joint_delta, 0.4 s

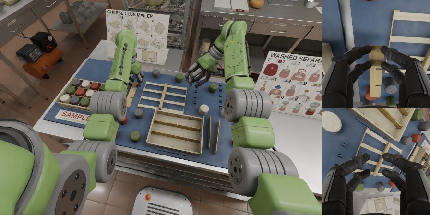R joints -6 51 31 23 145 153 12, 623 -28 184, -26 43 -87, -43 75 50, 24, tips 18 -20 147, 18 20 146, -18 20 147, -18 -20 146. L joints 8 30 48 27 47 -131 131, 638 279 96, 0 0 -100, 2 -100 0, 16, tips 18 15 146, 18 -17 146, -18 -17 146, -18 18 146. Torso joints 733. Base. Head 12 56. Camera 105 15 707, 54 12 -83, 21 -98 0

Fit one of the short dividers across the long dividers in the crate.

R500499502500499501499499t500500499i500500500m500500500r500500500 L486467528523527476413485t500492497i500512496m500513495r500487495 B500500500 E501500
